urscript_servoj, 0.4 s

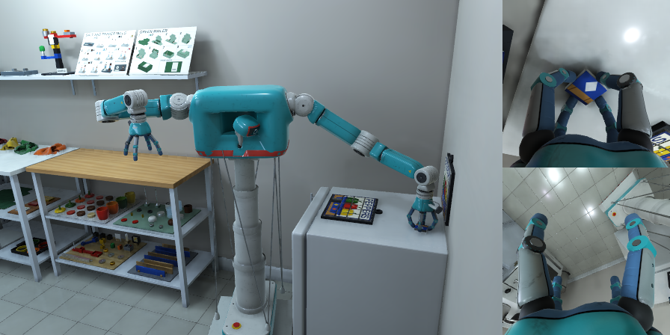R joints 47 82 -27 128 100 -104 -33, 335 -349 340, 0 0 -100, 0 100 0, 126, tips 0 -73 123, 72 0 123, 0 72 123, -72 0 123. L joints 7 56 14 42 -127 78 -68, 266 753 13, 1 0 -100, 92 -40 1, 44, tips 0 28 123, 29 0 123, 0 -29 123, -29 0 123. Torso joints 600. Base. Camera 1764 307 756, -94 -15 -31, -14 99 -4
servoj([0.8259, 1.4269, -0.4733, 2.2288, 1.7519, -1.8171, -0.5709]) # right
rq_move(0) # right
set_thumb([0.000, -0.073, 0.123]) # right
set_index([0.072, 0.000, 0.123]) # right
set_middle([0.000, 0.072, 0.123]) # right
set_ring([-0.072, 0.000, 0.123]) # right
servoj([0.1174, 0.9776, 0.2376, 0.7385, -2.2155, 1.3560, -1.1810]) # left
rq_move(167) # left
set_thumb([0.000, 0.028, 0.123]) # left
set_index([0.029, 0.000, 0.123]) # left
set_middle([0.000, -0.029, 0.123]) # left
set_ring([-0.029, 0.000, 0.123]) # left
set_torso([0.600])
set_base([0.000, 0.000, 0.0000])

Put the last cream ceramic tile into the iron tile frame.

servoj([0.8244, 1.4286, -0.4721, 2.2296, 1.7524, -1.8160, -0.5716]) # right
servoj([0.0966, 0.9845, 0.2450, 0.7795, -2.2079, 1.3747, -1.1613]) # left
rq_move(203) # left
set_thumb([0.000, 0.017, 0.119]) # left
set_index([0.014, 0.000, 0.118]) # left
set_middle([0.000, -0.014, 0.118]) # left
set_ring([-0.014, 0.000, 0.118]) # left
set_base([0.000, 0.000, -0.0002])
